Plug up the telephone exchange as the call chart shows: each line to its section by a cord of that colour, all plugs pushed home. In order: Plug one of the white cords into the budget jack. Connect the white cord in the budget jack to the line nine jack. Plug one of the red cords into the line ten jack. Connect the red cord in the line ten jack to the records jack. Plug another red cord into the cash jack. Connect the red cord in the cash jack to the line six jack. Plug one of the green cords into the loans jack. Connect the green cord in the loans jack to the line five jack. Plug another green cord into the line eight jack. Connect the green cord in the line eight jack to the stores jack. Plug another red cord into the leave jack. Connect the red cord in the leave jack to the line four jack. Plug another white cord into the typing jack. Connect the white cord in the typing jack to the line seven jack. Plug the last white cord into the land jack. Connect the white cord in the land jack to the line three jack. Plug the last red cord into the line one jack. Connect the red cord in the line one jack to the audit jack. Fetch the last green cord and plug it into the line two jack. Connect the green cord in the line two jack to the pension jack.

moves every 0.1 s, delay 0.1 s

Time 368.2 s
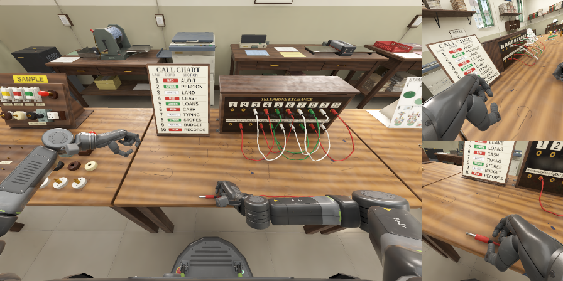C547 R503649312449586499498500600007t518531606i518563608m506544574r490540566l478539560e607597283 L420612346552585501447534423007t518469606i518437608m507457574r490460566l478461559e374590252 E500546

R501509499
hold
R501501500500500499500
Rt499502500i500498500
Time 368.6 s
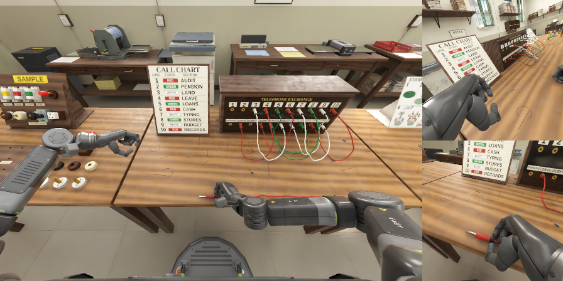C547 R503651312449586499498500600007t518532606i518563607m506544574r490540566l478539560e606597283 L420612346552585501447534423007t518469606i518437608m507457574r490460566l478461559e374590252 E500546

Rt499504500i500496500
Ri500496500
Ri500496500
Rt500502500i501496500
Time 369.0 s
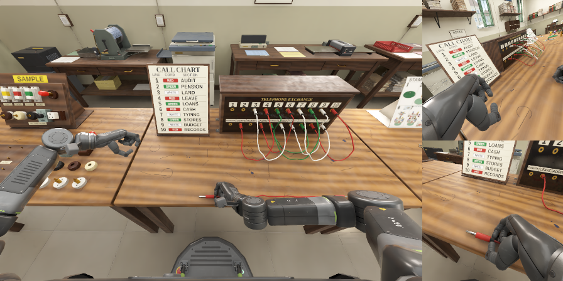C547 R503651312449586499498500600001t518535606i518559607m506544574r490540566l478539560e606597283 L420612346552585501447534423007t518469606i518437608m507457574r490460566l478461559e374590252 E500546

Ri501496500
Rt499502501i500496501
Rt500499500i500499500
Rt500503498i501496498m500500498r500500498l500501499
